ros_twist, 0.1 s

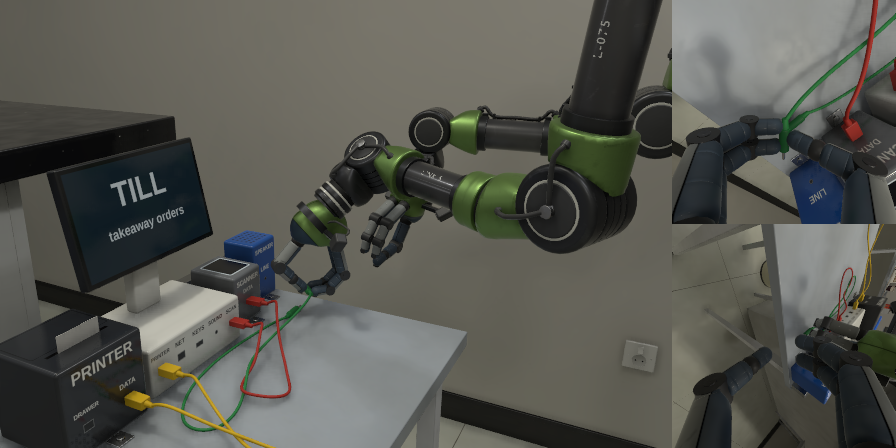R 505 218 72, -12 72 -68, -36 61 71, 25, tips 0 -22 145, 12 20 147, -12 20 147. L 488 366 38, 6 18 -98, 23 96 18, 4, tips 0 11 128, 12 -10 130, -12 -10 130. Base. Camera -315 825 461, 80 -51 -31, -54 -84 0

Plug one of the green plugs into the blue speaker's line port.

right_twist: {linear: {x: 0.000, y: 0.000, z: 0.000}, angular: {x: 0.00, y: 0.00, z: 0.00}}
right_gripper: {position: 0.025}
right_thumb: {thumb_x: 0.000, thumb_y: 0.000, thumb_z: 0.000}
right_index: {index_x: 0.000, index_y: 0.000, index_z: 0.000}
right_middle: {middle_x: 0.000, middle_y: 0.000, middle_z: 0.000}
left_twist: {linear: {x: 0.059, y: -0.005, z: -0.001}, angular: {x: 0.24, y: 0.05, z: 1.02}}
left_gripper: {position: 0.000}
left_thumb: {thumb_x: 0.000, thumb_y: 0.000, thumb_z: 0.000}
left_index: {index_x: 0.000, index_y: 0.000, index_z: 0.000}
left_middle: {middle_x: 0.000, middle_y: 0.000, middle_z: 0.000}
cmd_vel: {linear: {x: 0.000, y: 0.000}, angular: {z: 0.00}}
